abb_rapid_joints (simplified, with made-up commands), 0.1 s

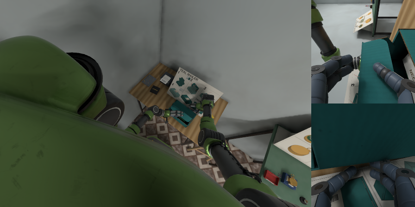R joints -13 27 48 -9 -80 -75, 574 -55 55, -5 50 -87, 3 87 49, 23, tips 0 -21 145, 12 20 147, -12 19 147. L joints -5 -18 89 58 -51 -91, 423 3 160, 45 -89 6, 10 -1 -99, 38, tips 0 27 145, 12 -28 147, -12 -28 147. Torso joints 791. Base. Camera 84 32 974, 35 22 -91, 53 -85 0
T_ROB_R: MoveAbsJ [-12.9,26.5,47.7,-9.4,-80.1,-75.2], v10, fine, tool0;
T_ROB_R: g_MoveTo 23.3;
T_ROB_R: Set_thumb [0.0,-20.9,144.9];
T_ROB_R: Set_index [11.5,20.0,146.8];
T_ROB_R: Set_middle [-11.5,19.2,146.7];
T_ROB_L: MoveAbsJ [-4.5,-17.6,88.8,57.6,-50.9,-91.2], v10, fine, tool0;
T_ROB_L: g_MoveTo 38.2;
T_ROB_L: Set_thumb [0.0,27.3,145.2];
T_ROB_L: Set_index [11.5,-27.9,146.6];
T_ROB_L: Set_middle [-11.5,-28.1,146.8];
Set_torso [790.8];
Set_base [0.0,0.0,0.0];

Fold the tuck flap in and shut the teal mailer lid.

T_ROB_R: MoveAbsJ [-13.0,26.4,47.7,-9.5,-80.1,-75.3], v20, fine, tool0;
T_ROB_R: g_MoveTo 23.7;
T_ROB_R: Set_thumb [0.0,-20.8,145.0];
T_ROB_R: Set_index [11.5,20.0,145.8];
T_ROB_R: Set_middle [-11.5,19.9,146.9];
T_ROB_L: MoveAbsJ [-5.4,-16.7,94.1,44.5,-61.1,-68.3], v600, fine, tool0;
T_ROB_L: g_MoveTo 44.4;
T_ROB_L: Set_thumb [0.0,34.0,146.2];
T_ROB_L: Set_middle [-11.5,-27.5,146.7];
Set_base [-0.1,0.0,0.0];
